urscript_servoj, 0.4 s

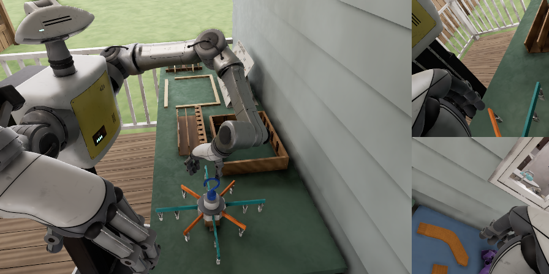R joints 6 97 43 112 99 -99 29, 444 -532 546, 0 0 -100, 100 0 0, 104, tips 9 -10 133, 25 112 135, 7 113 135, -11 113 131. L joints 104 20 -109 75 -41 91 36, 479 -41 207, 0 0 -100, 92 -39 -1, 68, tips 12 -11 134, 25 -95 136, 6 -95 135, -11 -95 132. Torso joints 770. Base. Camera 614 -701 852, -16 79 -59, 98 17 -4
servoj([0.1006, 1.6902, 0.7586, 1.9608, 1.7286, -1.7275, 0.4982]) # right
rq_move(0) # right
set_thumb([0.009, -0.010, 0.133]) # right
set_index([0.025, 0.112, 0.135]) # right
set_middle([0.007, 0.113, 0.135]) # right
set_ring([-0.011, 0.113, 0.131]) # right
servoj([1.8082, 0.3452, -1.8945, 1.3020, -0.7094, 1.5807, 0.6250]) # left
rq_move(88) # left
set_thumb([0.012, -0.011, 0.134]) # left
set_index([0.025, -0.095, 0.136]) # left
set_middle([0.006, -0.095, 0.135]) # left
set_ring([-0.011, -0.095, 0.132]) # left
set_torso([0.770])
set_base([0.000, 0.000, 0.0000])

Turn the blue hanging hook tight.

servoj([0.1011, 1.6895, 0.7613, 1.9627, 1.7294, -1.7300, 0.5000]) # right
servoj([1.8056, 0.3080, -1.8687, 1.3149, -0.6372, 1.4858, 0.8094]) # left
rq_move(76) # left
set_thumb([0.011, -0.005, 0.133]) # left
set_index([0.025, -0.095, 0.135]) # left
set_base([0.000, 0.000, -0.0002])
